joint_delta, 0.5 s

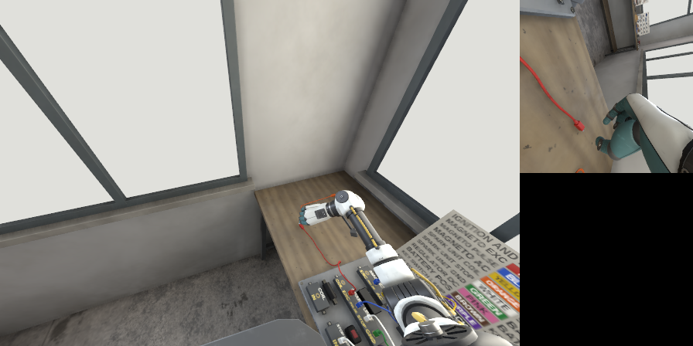R joints 12 38 86 81 -75 -116, 497 -355 73, 59 8 -80, -14 99 0, 13, tips 15 27 124, 15 67 125, 6 43 74, -10 40 66, -22 39 60. Torso joints 442. Base. Camera 84 -41 738, 75 -19 -63, -25 -97 -1

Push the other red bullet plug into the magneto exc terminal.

R497482431536524372499t500500500i500499500m500500500r500500500l500500500 B500500500
